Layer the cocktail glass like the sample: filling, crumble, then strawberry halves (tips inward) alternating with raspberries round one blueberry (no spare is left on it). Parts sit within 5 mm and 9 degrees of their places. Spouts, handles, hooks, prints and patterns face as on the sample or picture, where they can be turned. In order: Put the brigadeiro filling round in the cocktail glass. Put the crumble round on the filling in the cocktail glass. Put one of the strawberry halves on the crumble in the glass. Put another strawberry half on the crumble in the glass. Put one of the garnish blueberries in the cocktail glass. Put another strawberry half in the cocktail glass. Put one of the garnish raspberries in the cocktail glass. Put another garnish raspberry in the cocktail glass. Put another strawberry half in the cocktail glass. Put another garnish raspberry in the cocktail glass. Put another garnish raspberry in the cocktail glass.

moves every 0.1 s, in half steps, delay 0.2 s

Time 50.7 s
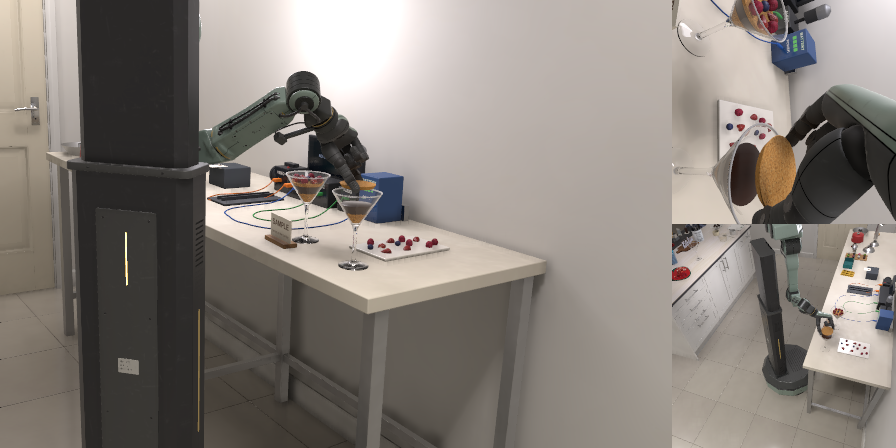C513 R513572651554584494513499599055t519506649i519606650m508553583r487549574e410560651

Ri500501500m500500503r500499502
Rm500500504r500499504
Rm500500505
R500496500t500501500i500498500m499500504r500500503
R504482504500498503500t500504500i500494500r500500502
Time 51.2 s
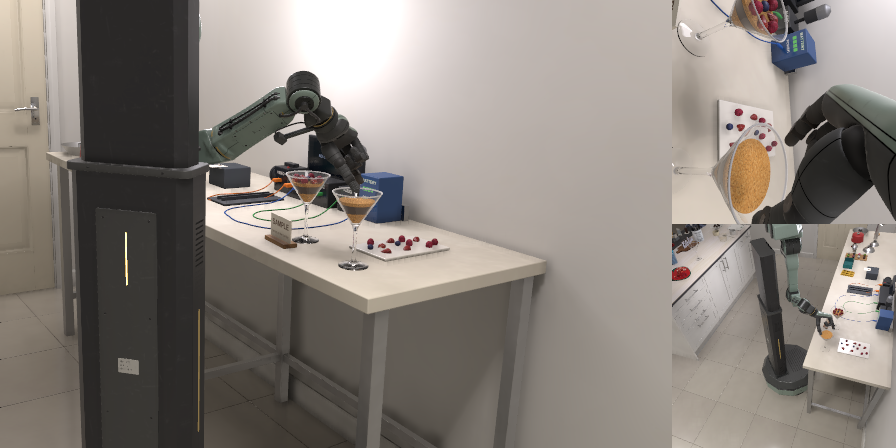C513 R513571651554584494513499599056t519505649i519607650m508553587r487548577e410560651

R511470512500494503500t500508500i500491500m500500501
R527474530500486506500t500510500i500490500
R543486548501478510500t500511500i500490500
R555496561502470511500t500510500i500489500
R558506569501468513500t500510500i500489500
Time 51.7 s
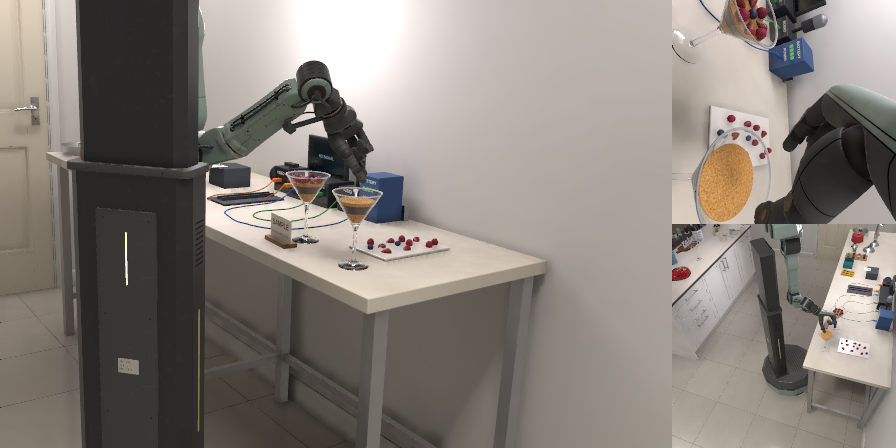C513 R517566656552585498505499600042t519514649i519597650m508553590r487548580e417559648

R558518571501468516500t500509500i501489500
R554528575499470517500t500510500i501489500
R548540575498472518500t500510500i500495500
R544552573495474518500t500501500i500498500
R537560569495474518500t501502499i501496499m500500498r500500499
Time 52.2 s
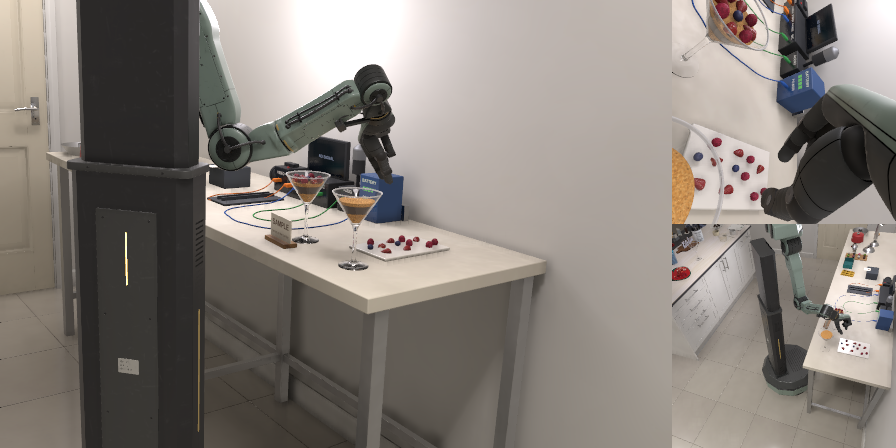C513 R532571676537592510477499597018t519529649i520580650m508553589r487548580e442555647

R529562563495474515500t500501500i500498500m499500500r500500501
R522560558495470512500t500501500i499500500m500500501r500500501
R517558552495468510500t500503500i500499500m500500499r500500499
R512554546497468508500t500501500i500499500m500500501r500500499
R508552542497466505500t500501500i500499500
